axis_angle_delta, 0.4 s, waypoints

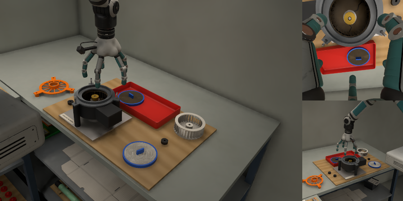R 598 143 185, 0 0 -100, 94 35 0, 144, tips 0 -80 147, 75 -25 147, 47 65 147, -47 65 147, -76 -25 147. Base. Camera -59 -485 652, 71 46 -53, 58 -81 7

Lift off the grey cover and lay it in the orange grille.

position: -5.7 0.8 -0.6; rotation: -0.02 0.02 -1.00 14.1; gripper: 14.4; thumb: 0.0 0.0 0.0; index: 0.0 0.0 0.0; middle: 0.1 0.0 0.0; ring: 0.0 0.0 0.0; little: 0.0 0.0 0.0
base: 0.0 0.0 0.0
